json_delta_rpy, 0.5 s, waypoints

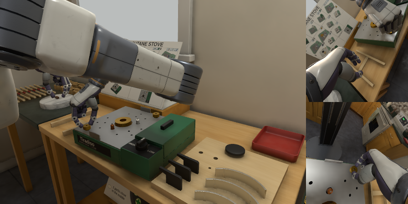R 394 -10 870, 1 0 -100, -79 61 0, 7, tips 15 32 122, 16 64 124, 6 43 73, -10 40 64, -21 39 58. L 470 187 932, 0 0 -100, -64 77 0, 24, tips 15 -27 124, 24 -67 126, 6 -67 125, -10 -41 66, -21 -39 59. Base. Camera -119 -509 1186, 85 40 -34, 41 -91 -3

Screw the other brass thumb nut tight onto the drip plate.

{"right": {"position": {"x": -0.8, "y": 0.3, "z": -7.3}, "rotation": {"roll": -0.2, "pitch": 0.3, "yaw": 0.1}, "grip": 0.14, "thumb": {"thumb_x": -0.4, "thumb_y": -0.5, "thumb_z": 2.7}, "index": {"index_x": -0.8, "index_y": 0.4, "index_z": 2.0}, "middle": {"middle_x": -0.5, "middle_y": 0.3, "middle_z": 1.6}, "ring": {"ring_x": -0.1, "ring_y": 0.4, "ring_z": 1.4}, "little": {"little_x": 0.1, "little_y": 0.0, "little_z": 0.8}}, "left": {"position": {"x": 0.7, "y": 0.3, "z": -0.7}, "rotation": {"roll": 0.0, "pitch": 0.1, "yaw": 0.0}, "thumb": {"thumb_x": 0.0, "thumb_y": -0.1, "thumb_z": 0.0}, "index": {"index_x": 0.3, "index_y": -0.5, "index_z": -0.5}, "middle": {"middle_x": 0.0, "middle_y": 0.1, "middle_z": 0.0}, "ring": {"ring_x": 0.0, "ring_y": 0.0, "ring_z": 0.1}, "little": {"little_x": 0.3, "little_y": -0.1, "little_z": -0.2}}, "base": {"forward": 0.1, "left": -0.1, "turn_left": 0.0}}
